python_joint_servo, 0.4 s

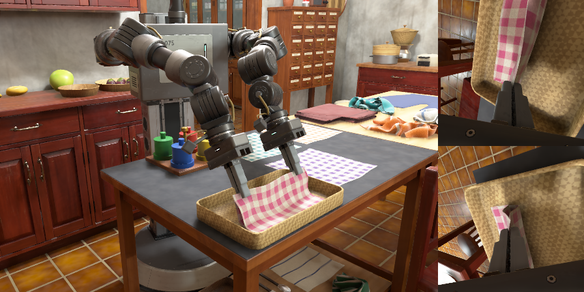R joints 98 5 -130 49 -37 12 -137, 801 -139 72, 50 14 -86, -83 -22 -52, 2. L joints 94 -12 -116 39 -64 -6 69, 750 44 73, 50 14 -85, -82 -22 -52, 2. Torso joints 642. Base. Camera 1455 -517 418, -86 42 -30, 44 90 -1
right.servo_j([1.713, 0.090, -2.273, 0.849, -0.647, 0.210, -2.390])
right.gripper.move(0.002)
left.servo_j([1.645, -0.203, -2.022, 0.678, -1.123, -0.104, 1.211])
left.gripper.move(0.002)
torso.move(0.642)
base.move(0.000, 0.000, 0.000)

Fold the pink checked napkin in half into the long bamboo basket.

right.servo_j([1.678, 0.113, -2.205, 0.870, -0.729, 0.195, -2.441])
right.gripper.move(0.004)
left.servo_j([1.615, -0.200, -2.003, 0.693, -1.147, -0.083, 1.219])
left.gripper.move(0.003)
